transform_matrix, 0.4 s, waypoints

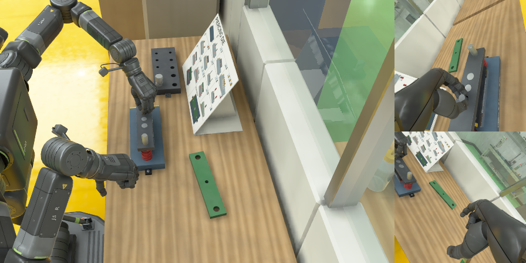R 368 -270 321, -1 0 -100, 91 42 -1, 49, tips 15 3 124, 15 90 125, 6 43 74, -10 40 66, -22 39 60. L 428 191 125, -1 -3 -100, -61 79 -2, 8, tips 16 -33 124, 24 -56 126, 6 -57 125, -10 -43 56, -22 -42 51. Base. Camera 476 -871 1163, 10 67 -74, 99 -13 1
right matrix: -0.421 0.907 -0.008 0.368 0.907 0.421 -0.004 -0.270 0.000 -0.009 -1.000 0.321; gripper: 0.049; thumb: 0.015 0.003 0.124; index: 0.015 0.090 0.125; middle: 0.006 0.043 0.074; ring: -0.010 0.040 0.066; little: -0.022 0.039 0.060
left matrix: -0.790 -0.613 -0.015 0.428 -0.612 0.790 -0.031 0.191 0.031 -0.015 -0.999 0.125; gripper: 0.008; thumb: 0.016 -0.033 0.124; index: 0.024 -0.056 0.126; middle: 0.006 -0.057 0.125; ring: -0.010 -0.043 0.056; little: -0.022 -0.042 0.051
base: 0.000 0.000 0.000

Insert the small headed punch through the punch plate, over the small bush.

right matrix: -0.421 0.907 -0.008 0.368 0.907 0.421 -0.006 -0.269 -0.002 -0.009 -1.000 0.321; index: 0.015 0.091 0.125; ring: -0.010 0.040 0.065; little: -0.021 0.039 0.060
left matrix: -0.790 -0.613 -0.015 0.428 -0.612 0.790 -0.030 0.191 0.030 -0.015 -0.999 0.122; gripper: 0.000; thumb: 0.017 -0.046 0.120; index: 0.023 -0.048 0.122; middle: 0.006 -0.051 0.122; little: -0.021 -0.042 0.051
